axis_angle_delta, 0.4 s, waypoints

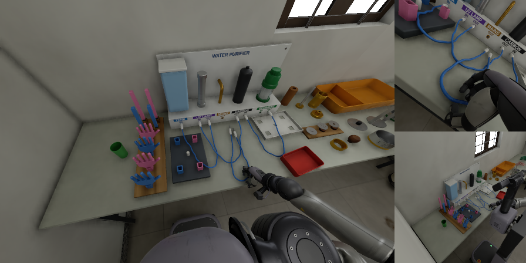R 268 -270 2, 1 29 -96, 100 -2 0, 14, tips 14 21 90, 14 58 92, 6 36 62, -8 34 55. Base. Head -11 53. Camera 122 -17 624, 59 -11 -80, -19 -98 0

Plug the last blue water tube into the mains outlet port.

position: 3.5 0.0 5.0; thumb: 0.0 0.0 0.0; index: 0.0 0.0 0.0; middle: 0.0 0.0 0.0; ring: 0.0 0.0 0.0
base: 0.0 0.0 0.0
